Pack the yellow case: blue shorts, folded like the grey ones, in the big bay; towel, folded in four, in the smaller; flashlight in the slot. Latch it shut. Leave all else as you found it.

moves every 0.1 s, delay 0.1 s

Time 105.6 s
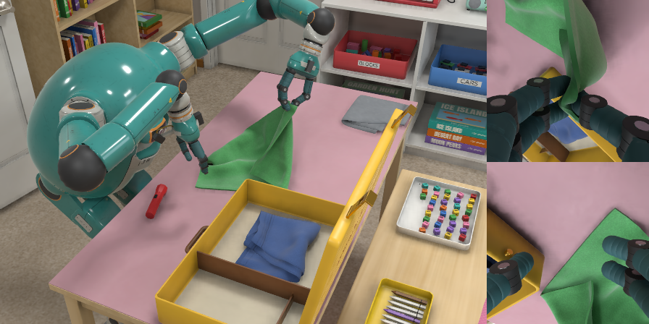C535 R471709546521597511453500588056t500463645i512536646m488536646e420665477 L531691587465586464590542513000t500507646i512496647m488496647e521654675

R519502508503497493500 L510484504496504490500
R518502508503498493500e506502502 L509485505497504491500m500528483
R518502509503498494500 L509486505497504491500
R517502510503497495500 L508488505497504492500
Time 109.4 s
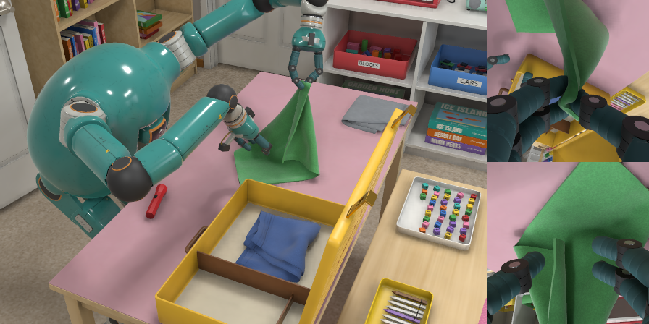C535 R510712564536583542425500566040t500471646i512528647m488528647e441677483 L539679591485589457599515498000t500507646i512496647m488496647e518650680

R520504508504491496500
R519509508504490497500
R517514507504490497500
R514517506504491497500
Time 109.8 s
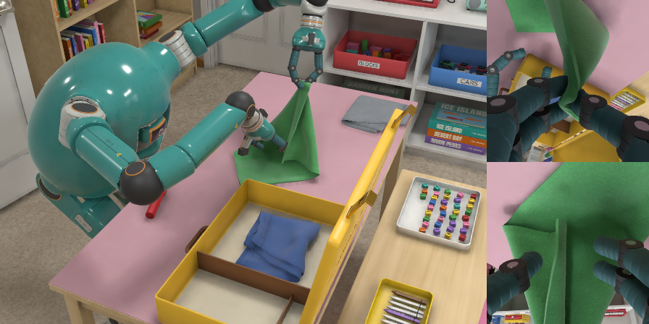C535 R519713568533579552416500554041t500470646i512529647m488528647e447683487 L539679591485589457599515498000t500507646i512496647m488496647e518650680

R511515505504492498500
R506509503
hold
hold
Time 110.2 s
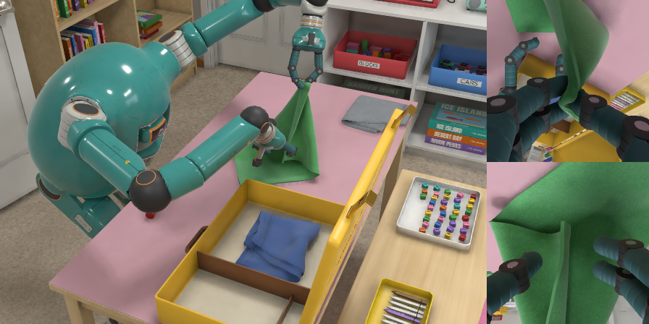C535 R523719570529575559411499545041t500470646i512529647m488528647e449690489 L539679591485589457599515498000t500507646i512496647m488496647e518650680

R500500500
hold
hold
R501502502
R502504504
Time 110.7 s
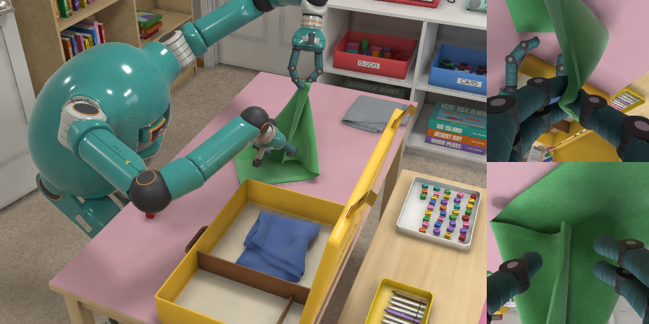C535 R523719570529575559411500545041t500470646i512529647m488528647e450690489 L539679591485589457599515498000t500507646i512496647m488496647e518650680

R504506506
R504507507499500499500
R504508507
R504508507
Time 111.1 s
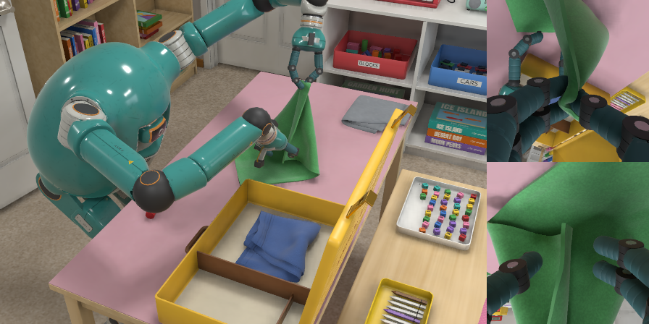C535 R525722573530575559411500545041t500470646i512529647m488528647e451691490 L539679591485589457599515498000t500507646i512496647m488496647e518650680

R505508507
R504507507
R504506506
R503505504
